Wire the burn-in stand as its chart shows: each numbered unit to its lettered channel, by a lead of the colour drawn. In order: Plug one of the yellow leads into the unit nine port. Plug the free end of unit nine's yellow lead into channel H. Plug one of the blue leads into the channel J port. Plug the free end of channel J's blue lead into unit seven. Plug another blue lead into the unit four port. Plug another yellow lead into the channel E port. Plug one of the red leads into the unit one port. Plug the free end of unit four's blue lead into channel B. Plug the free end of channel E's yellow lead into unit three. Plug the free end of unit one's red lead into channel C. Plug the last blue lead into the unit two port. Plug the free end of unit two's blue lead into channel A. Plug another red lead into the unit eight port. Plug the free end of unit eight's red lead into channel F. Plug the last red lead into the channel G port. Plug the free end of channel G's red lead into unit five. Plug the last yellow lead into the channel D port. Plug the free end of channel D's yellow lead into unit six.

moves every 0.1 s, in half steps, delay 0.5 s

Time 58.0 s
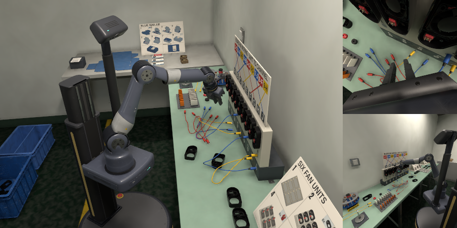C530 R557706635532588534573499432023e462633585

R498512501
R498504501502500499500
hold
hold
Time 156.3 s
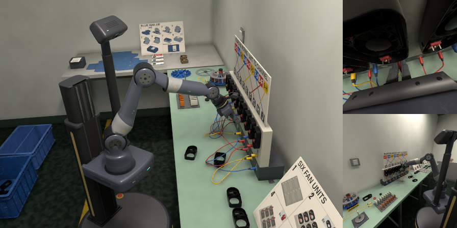C530 R576710588560580502504500400011e463632575

R506498499
R502498499500500496512
hold
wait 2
R495496498
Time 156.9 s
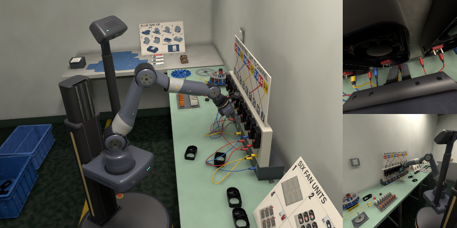C530 R577710588560580502504500400011e465633575

R484486499
R470472498
R452458498
R442454496
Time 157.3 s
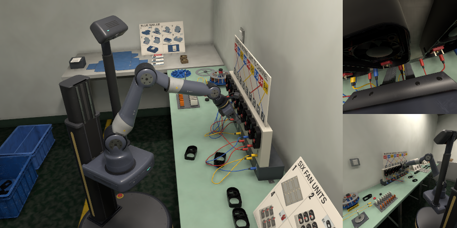C530 R578710588561579502504500400023e465633575

R447466498
R459482499
R477494498
hold
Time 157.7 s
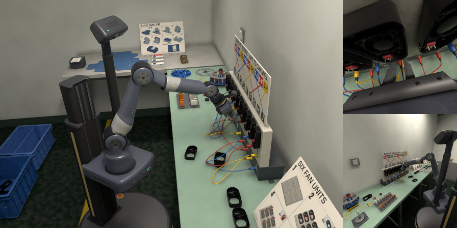C530 R573706588561579502504500400023e461631574

hold
hold
R499496498
R499492498e502494499
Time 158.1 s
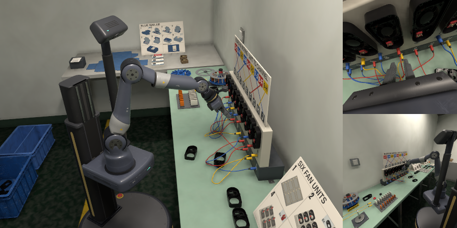C530 R563700588561579502504500400023e450626573

R499482498e500482500
R499470498e500470500
R497458499e500462500
R497450499e497458499
R497446499e497458499
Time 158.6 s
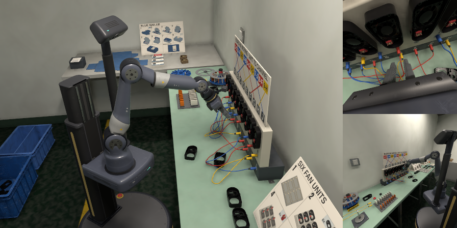C530 R563700588561579502504500400023e449626573

R499452498e500460500
R499458498e500460500
R497460499e500460500
R497460499e500460500
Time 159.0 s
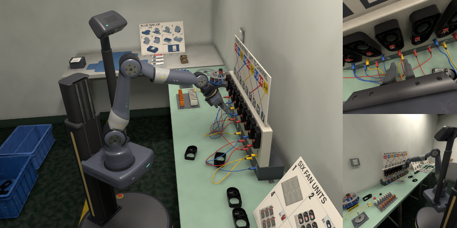C530 R563694588561579502504500400023e449620573

R497460499e500460500
R499460498e500460500
R499458498e500460500
R497458499e500460500
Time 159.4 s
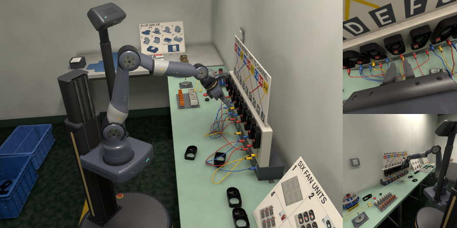C530 R563682588561579502504500400023e448611573

R497460499e500460500
R497462499e502460499
R499460498e502458499
R499458498e500458500
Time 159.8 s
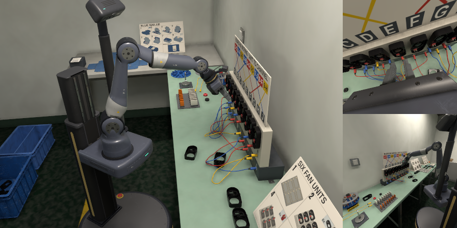C530 R563674588561579502504500400023e448602573

R496462497e502460499
R496472497e503462501
R499484498e503478501
hold
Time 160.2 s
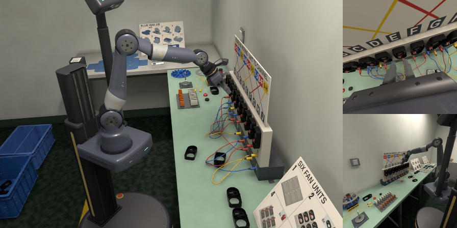C530 R563665588561579502504500400023e449593573

R497498499
hold
hold
hold
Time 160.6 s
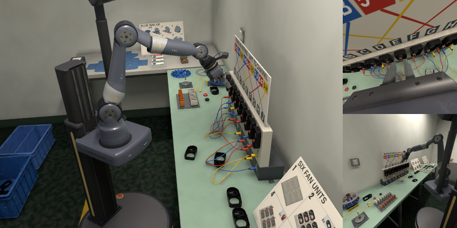C530 R563658588561579502504500400023e449584573

B499502500
B495507500
B490514500
B484521500
B479528500
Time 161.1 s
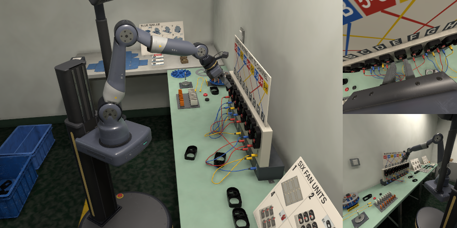C530 R563658588561579502504500400023e449584573

B474534501
B470540501
B467544501
B464548500
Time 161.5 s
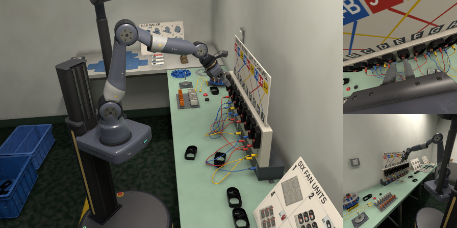C530 R563658593561579502504500400023e449584576

B462551500
B460553501
B459555501
B459556501
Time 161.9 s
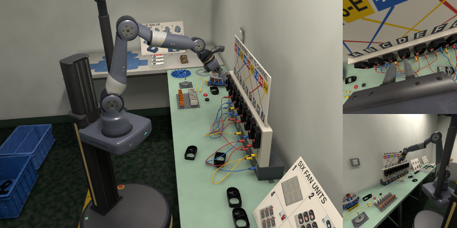C530 R562658613561579502504500400023e448584595

B460554501
B460553501
B463549501
B466546500
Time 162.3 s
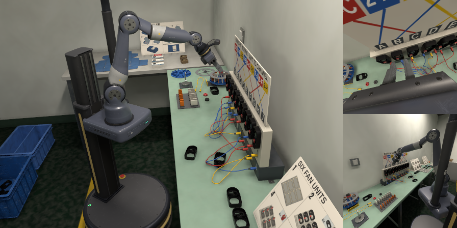C530 R560658642561579502504500400023e447584623

B469542500
B473536501
B477531501
B482524500
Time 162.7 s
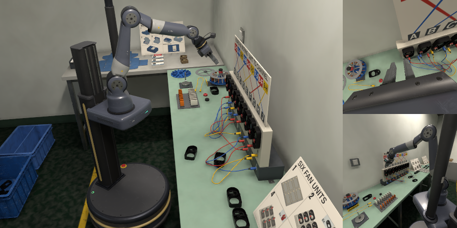C530 R559658673561579502505499400023e445584653

B488516500
B493509500
hold
hold
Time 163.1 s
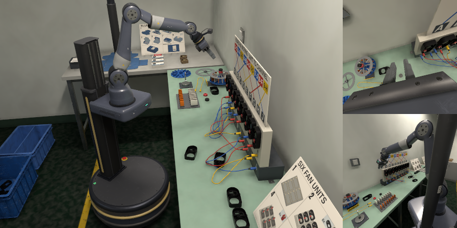C530 R557658694561579503505500400023e444583676

hold
hold
hold
hold
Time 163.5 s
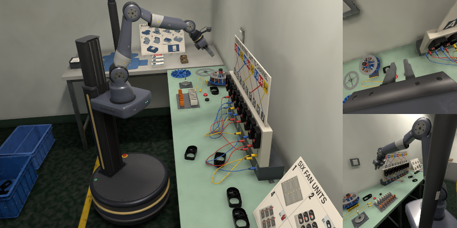C530 R557658702561579502505500400023e443583686

R494510505501508506500
R488524513500518513500
R483538524502530517500
R476548532503542519500
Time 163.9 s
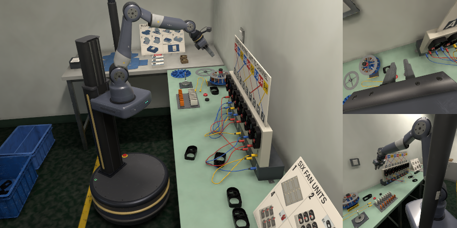C530 R557658702561579503505500400023e443583686

R474554540504550516500
R473554543503552510500
R473550543501554502500
R473548543499556498500
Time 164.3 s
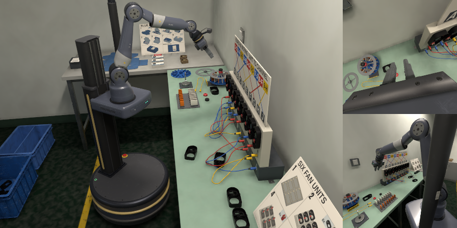C530 R556662704556583497495500400023e445584687

R474546545497556495500
R474546545495556496500
R472544546495556496500
R472546546495556496500
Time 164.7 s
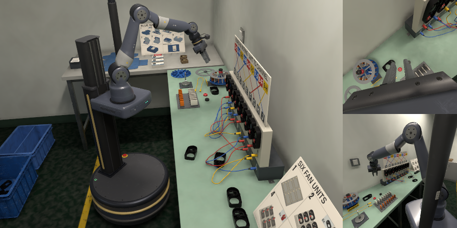C530 R551674713543588481459500409023e453588695

R472548546495556496500
R471548544494554496500
R469556545492554497500
R470570547492554497500
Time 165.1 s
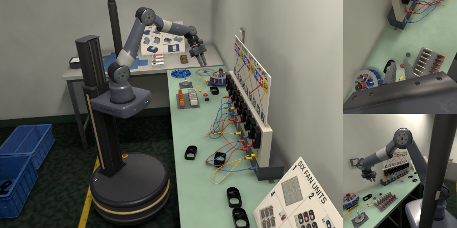C530 R545684724533586462425500434023e459595706

R473582543492550497500
R474588538493544499500
R478586531494536501500
R484572522494526501500
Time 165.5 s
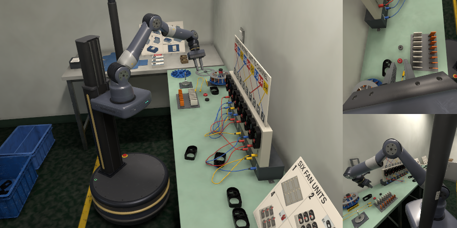C530 R539695734516583447404500471023e467607719

R488554513496516500500
R492532506498508501500
R496514502500504500500
R498506501
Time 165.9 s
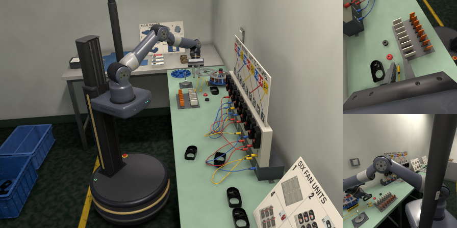C530 R534713744496580440400500507023e476627731

hold
R499500498500500500500
R499498498
hold
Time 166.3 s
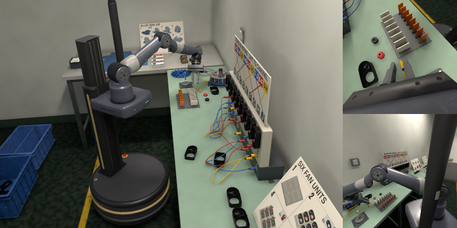C530 R532723747488578438402500518023e480640735

R499500498
R499516494
R499532489
R498546487
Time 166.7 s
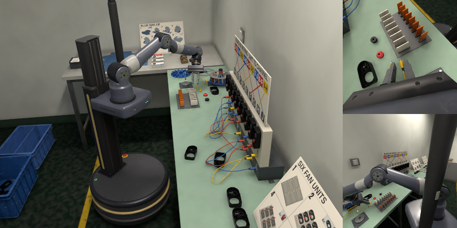C530 R532724747488578438402500519023e480641735

R499550489
R498540492
R498524496
hold
hold
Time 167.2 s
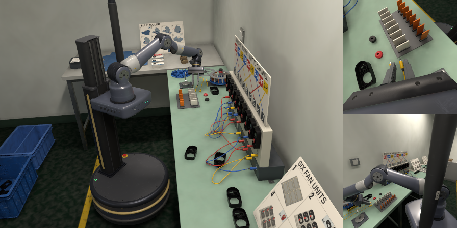C530 R532728746488578438402500519023e481643735

R499502498500500500477
hold
hold
R499502498
